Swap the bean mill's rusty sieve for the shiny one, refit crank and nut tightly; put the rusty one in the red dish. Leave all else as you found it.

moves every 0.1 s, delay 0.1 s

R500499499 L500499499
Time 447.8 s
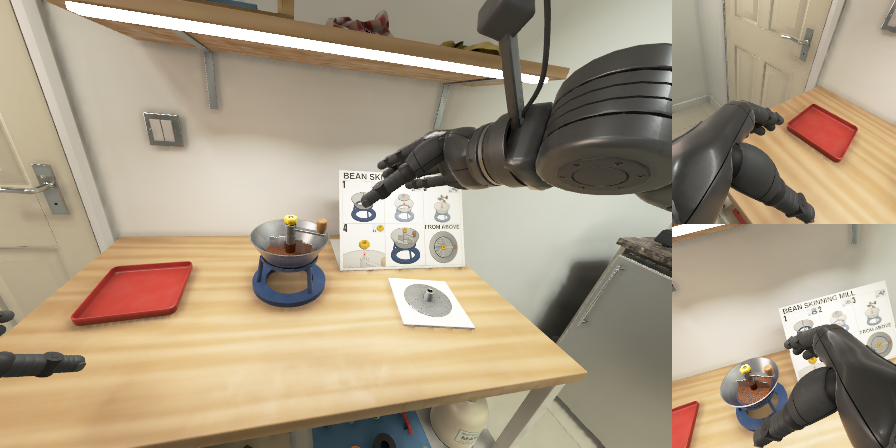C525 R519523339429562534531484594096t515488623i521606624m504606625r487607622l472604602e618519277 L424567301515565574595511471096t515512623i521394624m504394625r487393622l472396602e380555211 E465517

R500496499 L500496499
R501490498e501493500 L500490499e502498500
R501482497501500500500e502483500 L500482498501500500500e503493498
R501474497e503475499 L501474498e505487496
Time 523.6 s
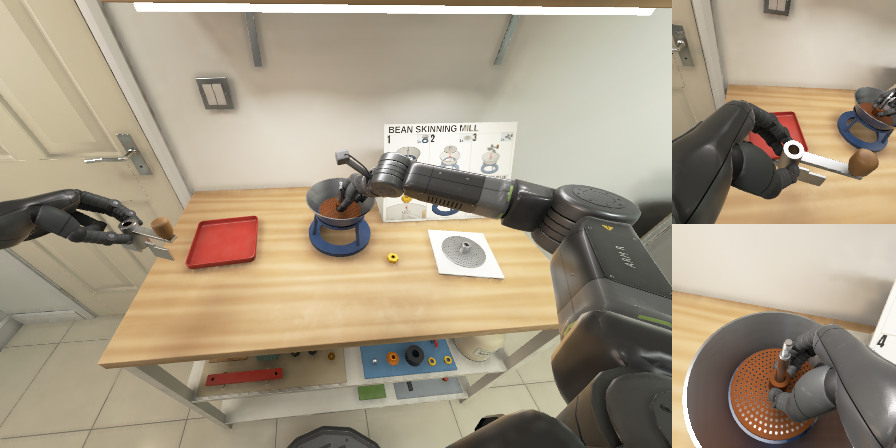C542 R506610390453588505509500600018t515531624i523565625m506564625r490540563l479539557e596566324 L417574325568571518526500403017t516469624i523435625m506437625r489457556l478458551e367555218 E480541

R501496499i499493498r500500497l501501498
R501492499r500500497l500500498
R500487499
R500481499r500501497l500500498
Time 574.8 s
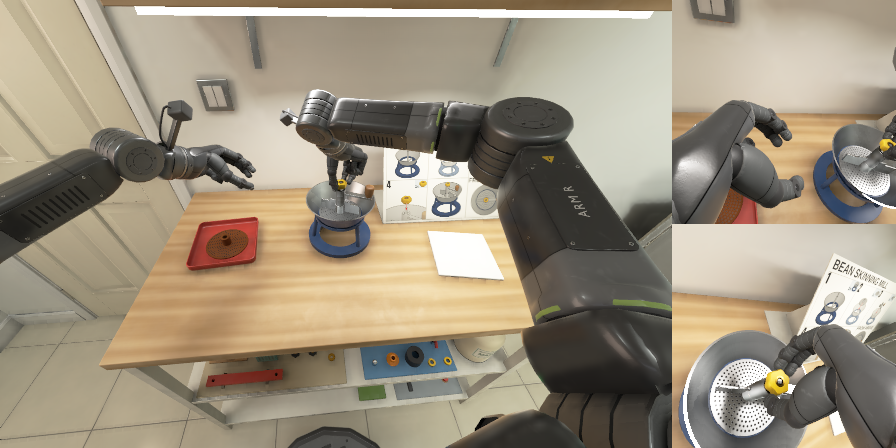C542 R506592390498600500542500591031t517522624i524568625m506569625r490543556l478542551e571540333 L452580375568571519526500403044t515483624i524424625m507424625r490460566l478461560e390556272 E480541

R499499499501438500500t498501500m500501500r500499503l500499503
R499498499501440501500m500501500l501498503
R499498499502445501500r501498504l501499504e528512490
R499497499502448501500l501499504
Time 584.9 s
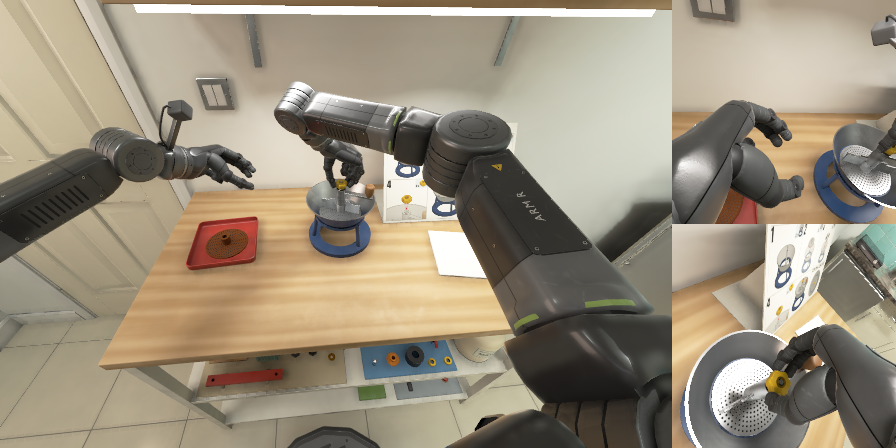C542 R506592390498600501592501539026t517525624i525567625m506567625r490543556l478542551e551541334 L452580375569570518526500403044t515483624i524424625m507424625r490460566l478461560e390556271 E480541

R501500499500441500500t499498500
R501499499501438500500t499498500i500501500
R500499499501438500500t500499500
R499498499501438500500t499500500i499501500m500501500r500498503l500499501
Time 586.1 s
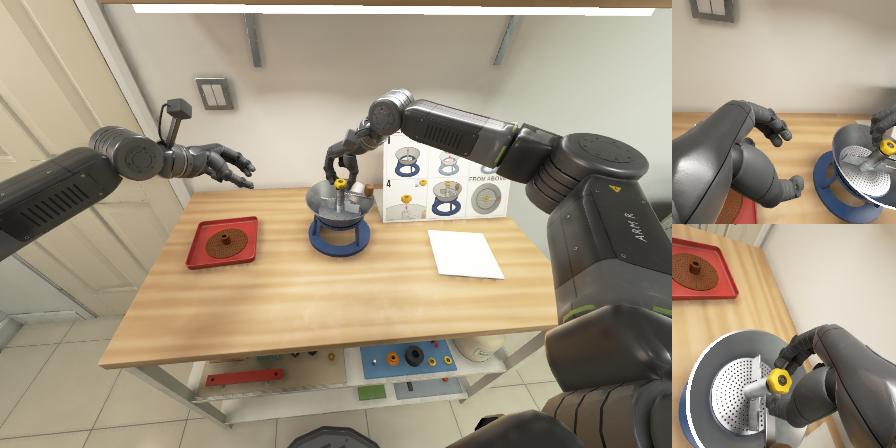C542 R505591389499600500414499552032t515523624i524570625m506570625r490540564l479539559e586551329 L452579375568571518526500403044t515483624i524424625m507424625r490460566l478461560e390556272 E480541

R499499499502447500500i500499500r500500502
R500500498501448500500t500504500i500495500m500496500
R499499498501453500500
R499499497501468500500t500504500i500494500m500496500
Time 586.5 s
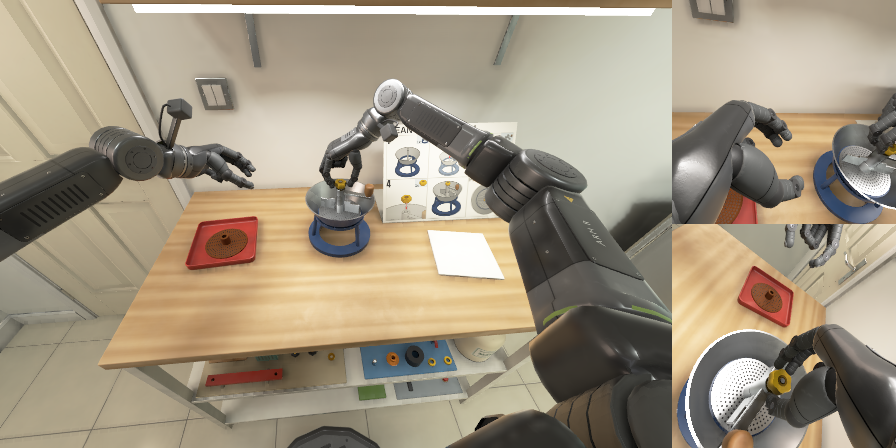C542 R505591390498600500401498487028t515525624i524567626m506568625r490540566l479539559e570556334 L452579375568571518526500403044t515483624i524424625m507424625r490460566l478461560e390556272 E480541

R499499497501484500500t500503500i500499499m500501500
R501498498t500504499i500498499m500499499
Rt500512497i499495498m500495498r500501498l500501498
R500498500500515499500t501518495i499490498m500491497r500500497l501500497
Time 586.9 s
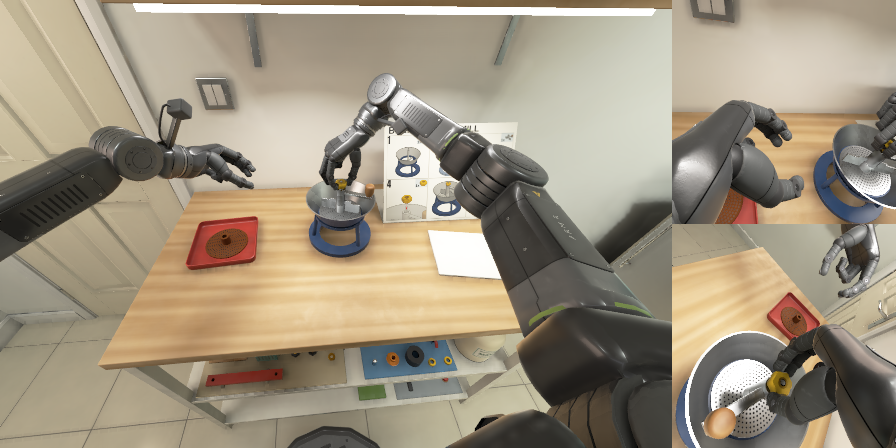C542 R505591389497600501406498466024t515527624i524565625m506567625r490540566l479539559e565556335 L452579375568571518526500403044t515483624i524424625m507424625r490460566l478461560e390556272 E480541

R499499500499534499500t502518495r500500497l501500497
R500498499500542500500i498491498m500492498r500500497l501500498
R500498499500534501500t501518494i498490497m500491497r500500497l500500498
R500499499500524501500r500500497l500500498
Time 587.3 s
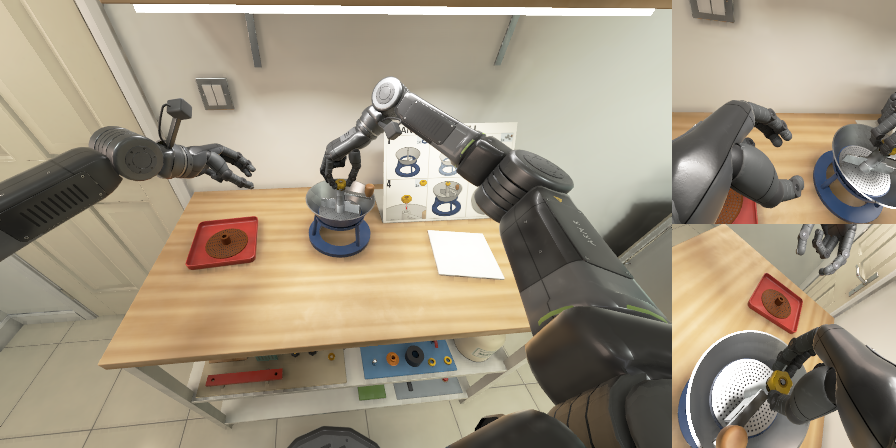C542 R505591389499600501400499505021t516529624i524564625m506565625r490540562l479539556e579558332 L452579375568571518526500403044t515483624i524424625m507424625r490460566l478461560e390556272 E480541

R500499500500519501500r500500497l500500498
R500498499500518501500
R500498499500517500500r500501497l500501498e510494496
R500498499500517500500
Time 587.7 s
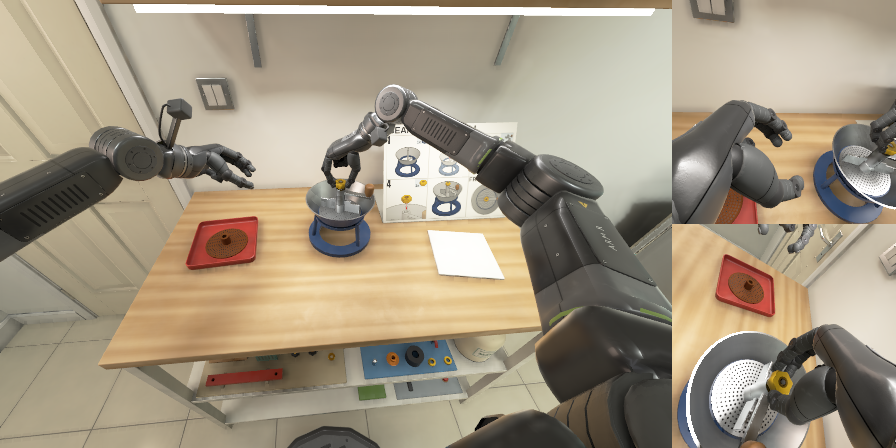C542 R505591389497600501405497531020t516529624i524563625m507565625r491540559l479539554e584557330 L452579375568571518526500403044t515483624i524424625m507424625r490460566l478461560e390556272 E480541

R500498500500522500500
R501499500499533500500i498491497r499501499l500501499
R501499499499543500500
R501499499499549500500
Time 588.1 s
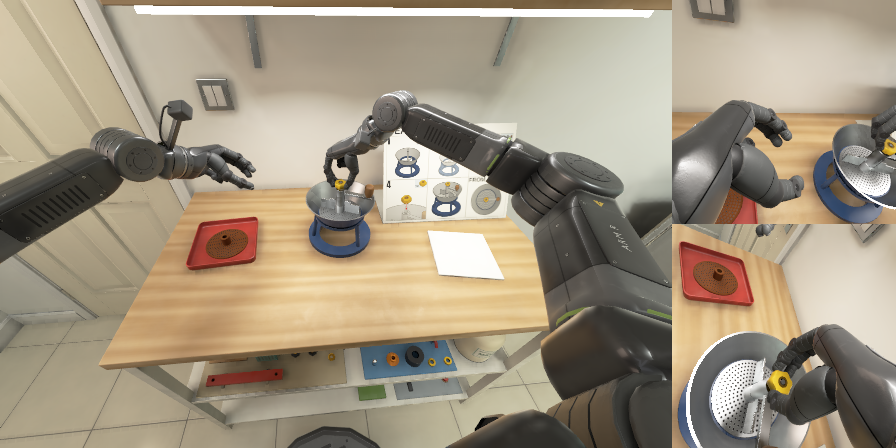C542 R505592390498600501421498561021t516529624i524563625m507565625r490541557l478541552e588554329 L452580375568571518526500403044t515483624i524424625m507424625r490460566l478461560e390556272 E480541

R501499499499552500500t501518495r500502499l500501499
R501499500499555500500
R502499499499558500500
R502499499499561500500
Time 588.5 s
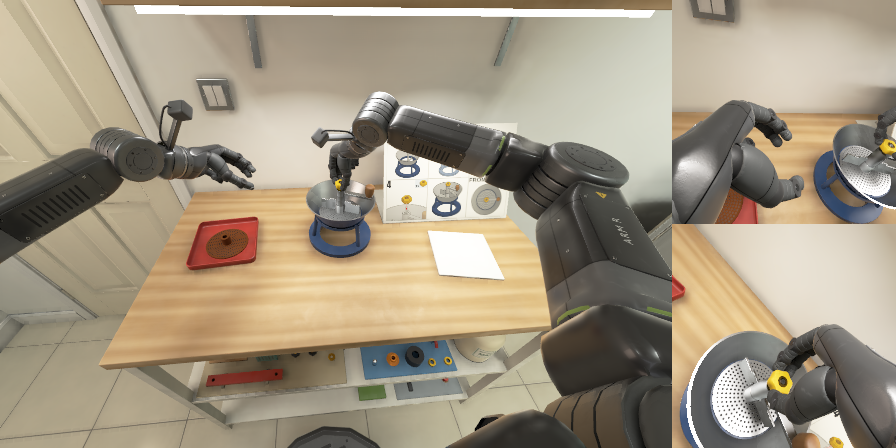C542 R505592390498600501479499598021t516529624i524564625m507565625r490543556l478542551e581551331 L452580375568570518526500403044t515483624i524424625m507424625r490460566l478461560e390556272 E480541

R502499499499562500500e450492513
R502499499498562500500
R502499498498562500500e441495508
R502500497498558500500t499509498i499495499m500496499e444487503
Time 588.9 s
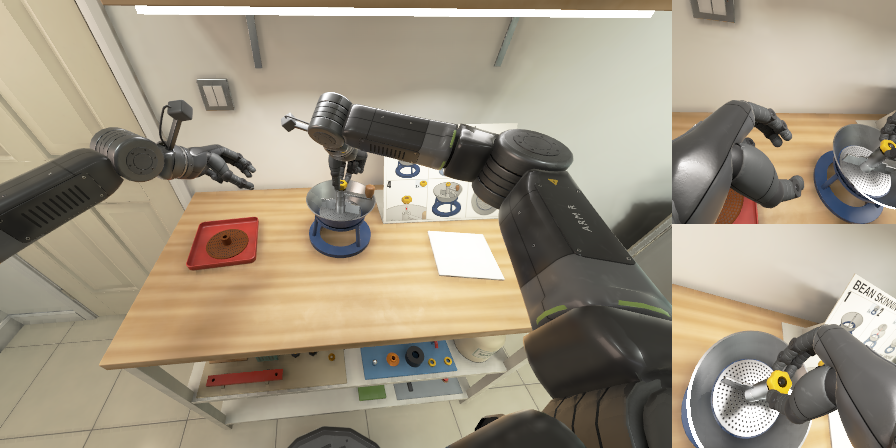C542 R505592390497600501557501582021t517528624i524563625m507564624r490543556l478542551e561549335 L452580375569570518526500403044t515483624i524424625m507424625r490460566l478461560e390556272 E480541

R502499497499550500500t500501500i500501500m500501500e451481499
R502499497499535500500t500499500e464485498
R502499497500518500500t500499500i500502500m500502500
Rt499499499i500502500m500502500
